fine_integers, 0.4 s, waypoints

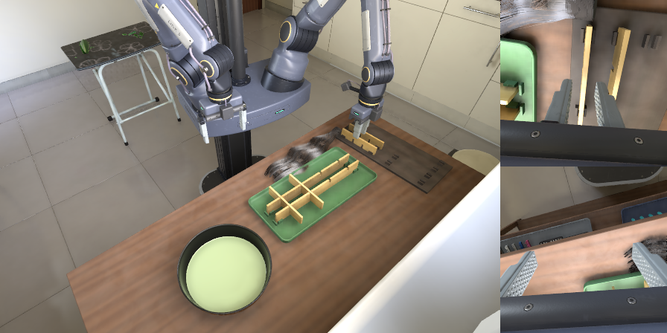R 279 -200 163, 0 0 -100, 0 100 0, 110. L 403 239 65, 0 0 -100, -21 98 0, 26. Base. Camera 946 -443 748, -62 30 -72, 47 88 -4
27925,-19971,16270,2,-31395,-4,11000,40305,23915,6469,3267,-31211,23,2604,0,0,0

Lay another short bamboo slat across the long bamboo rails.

27904,-19974,16272,1,-31405,-4,11000,40851,24078,3449,3283,-31242,33,2604,0,-3,0
